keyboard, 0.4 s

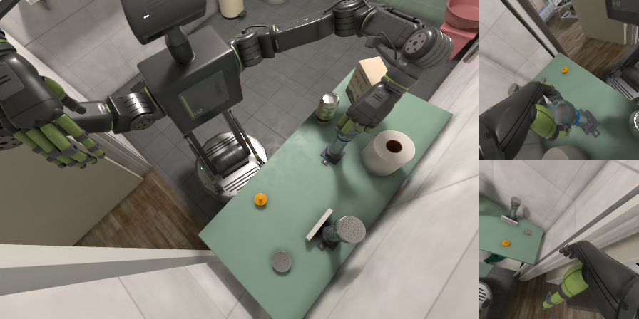R -318 293 201, 0 100 0, 53 0 -85, 96, tips 15 -12 123, 21 106 124, 4 106 125, -13 107 122, -28 104 102. L 240 553 327, 0 100 0, 80 0 60, 50, tips 15 -14 124, 24 -79 125, 6 -79 125, -10 -43 56, -22 -42 51. Camera 743, -12 91 40, 99 14 0

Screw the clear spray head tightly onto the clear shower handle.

L> s1 q6 z8 thumb 0 20 2 index 1 -12 1 middle 0 -13 2
